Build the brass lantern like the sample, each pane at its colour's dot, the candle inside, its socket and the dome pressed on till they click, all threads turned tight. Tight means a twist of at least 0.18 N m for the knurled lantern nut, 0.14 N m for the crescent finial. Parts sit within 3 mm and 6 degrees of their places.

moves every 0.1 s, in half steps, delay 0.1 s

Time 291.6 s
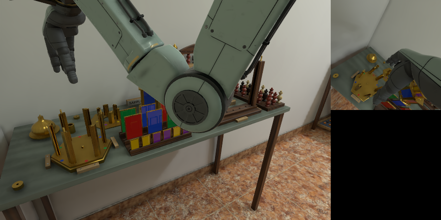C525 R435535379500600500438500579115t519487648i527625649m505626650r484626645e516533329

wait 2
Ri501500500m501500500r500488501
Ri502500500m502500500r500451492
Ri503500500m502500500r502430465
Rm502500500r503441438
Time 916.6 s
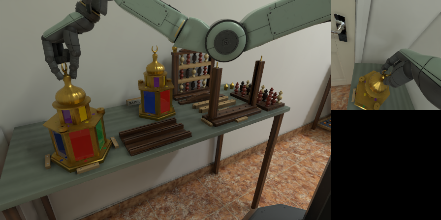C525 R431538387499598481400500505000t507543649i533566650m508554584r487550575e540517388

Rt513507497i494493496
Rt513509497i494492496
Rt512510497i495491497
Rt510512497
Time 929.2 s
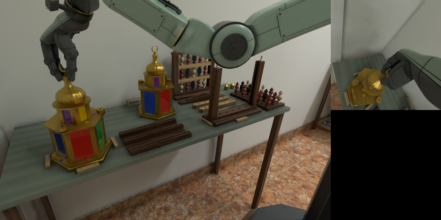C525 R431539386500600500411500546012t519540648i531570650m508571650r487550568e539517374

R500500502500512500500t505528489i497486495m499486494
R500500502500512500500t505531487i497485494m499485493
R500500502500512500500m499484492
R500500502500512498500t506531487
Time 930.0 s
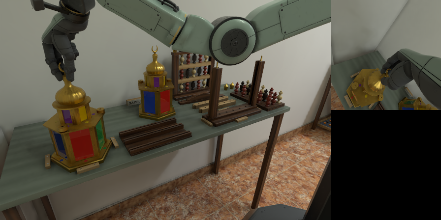C525 R431539386500600500421500561010t517541648i532568650m508572650r487552567e537515372

R500500502500512500500
R500500502500514500500t509530487
R500500502500514500500
R503500504500512500500
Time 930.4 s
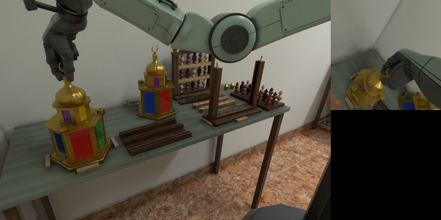C525 R431539386500600500427500568010t516541648i532568649m508572650r487552567e537513370

R503500504500512500500
R500500502500512500500t511530488
R500498502502512500500
R502500502500514500500
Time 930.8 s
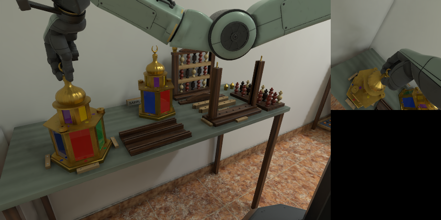C525 R431539386500600500433500574010t517541648i532568649m508572650r487552567e536511369

R500500502500514500500
R503500504500512500500
R503500504500512500500
R501500504500514498500t512531487i496486494m498482491
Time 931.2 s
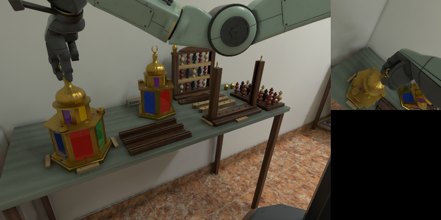C525 R431539386500600500439500579010t517541648i532568649m508572650r487552567e535509368

R503500504500514500500
R503500504500514500500
R503500504500514500500t513530488m500484493
R503500504500510500500
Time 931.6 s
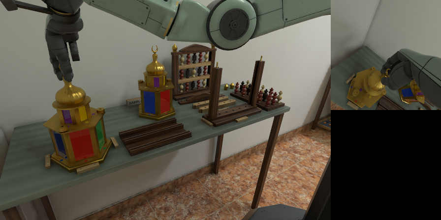C525 R431539386500600500447500585009t517541648i532568649m506571649r487552567e534506367

hold
hold
hold
R500500502500500500500
hold
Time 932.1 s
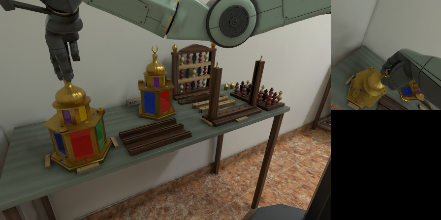C525 R431539386500600500449500586009t517541648i532568649m506571649r487552567e534504366

Rt514531487i496485493
hold
R500500500500500500500
hold
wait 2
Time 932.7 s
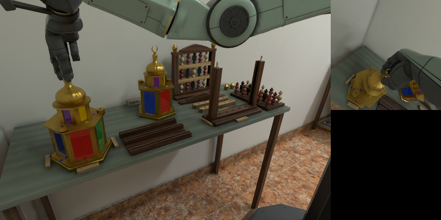C525 R431539386500600500448500586010t517541648i532568649m507571650r487552567e534504366

Rt510522492i497489496m501489495
Rt503507499i499497499m500497499
Rt500499500i500501500m499500500
Rm499500500
Ri500501500m500501500
Rt501500500i500501500
Rt501498500i500503500m500503500
Rt502493500i500509500m501508500r500498504
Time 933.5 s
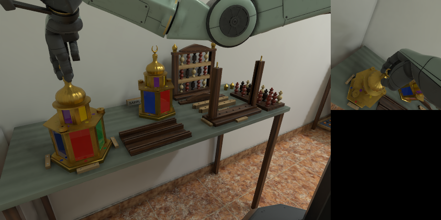C525 R431539386500600500449500586014t517538648i532571650m506573650r487552567e534504366

Rt503489500i499514500m501512500r500499506
Rt502489500i499514500m502512500r500499506
Ri499508501m501506500r500499506
Rm501502500r500498505
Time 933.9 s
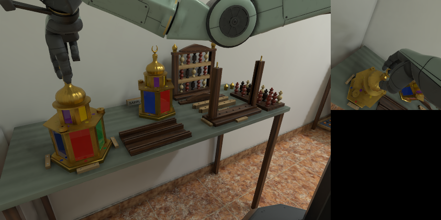C525 R431539386500600500449500586039t519527648i531585650m508586650r487550574e534504366

Rt500499501r500498505
R500498502500502500500
R502496502500504500500
R502494502
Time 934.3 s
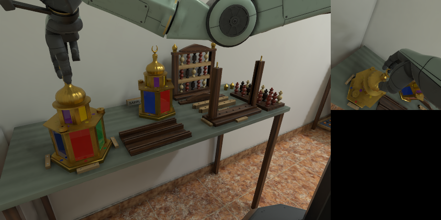C525 R431538386500600500450500586042t519525649i531587650m508587650r487548579e533504366

R500492500
R500490500
R500484500
R500468500
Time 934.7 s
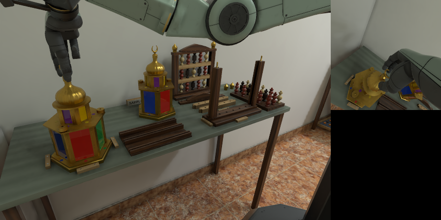C525 R431537386500600500450500587042t519525649i531587650m508587650r487548580e533503366

R502450498
R506432489500498502500
R514424475501494506500
R522434455500492510500
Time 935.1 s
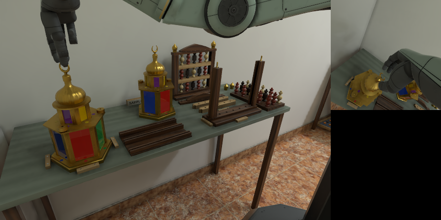C525 R432524385498600500449499586042t519525649i531587650m508587650r487548580e532499366

R531450437500490510500
R537458426500490512500
R542460417500490512500
R542464411500488512500
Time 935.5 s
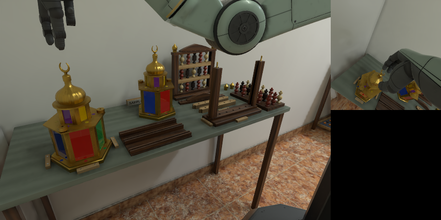C525 R439513370488599500443494582042t519525649i531587650m508587650r487548580e535507359

R544466408498488513500
R543472415498490513500
R537478424498490511500
R527490440499492508500
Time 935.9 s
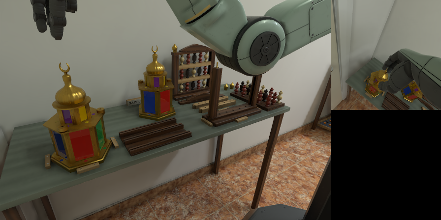C525 R448505351478598498437488577042t519525649i531587650m508587650r487548580e540515349

R521498458499494506500
R512502477
hold
R500500498
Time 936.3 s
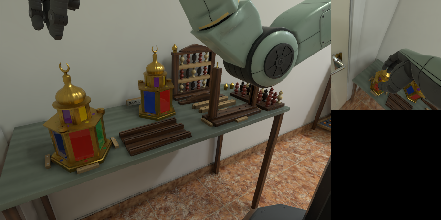C525 R452504343474597496435486575042t519525649i531587650m508587650r487548580e544518343

hold
hold
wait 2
R500500502
hold
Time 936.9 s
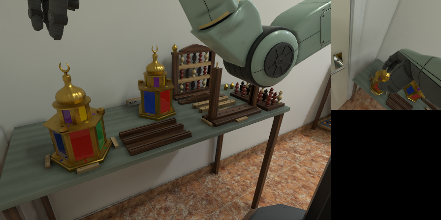C525 R451504343475597496435486575042t519525649i531587650m508587650r487548580e543518343

hold
hold
hold
hold
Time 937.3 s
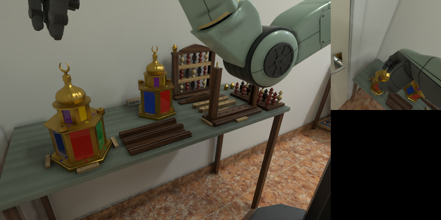C525 R452505343475597496435486575042t519525649i531587650m508587650r487548580e544518343

hold
hold
hold
hold
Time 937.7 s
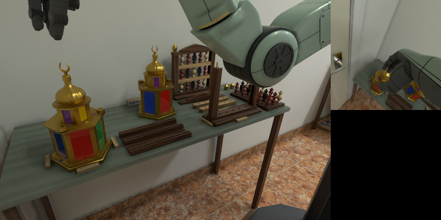C525 R452505343475597496435486575042t519525649i531587650m508587650r487548580e544518343

done
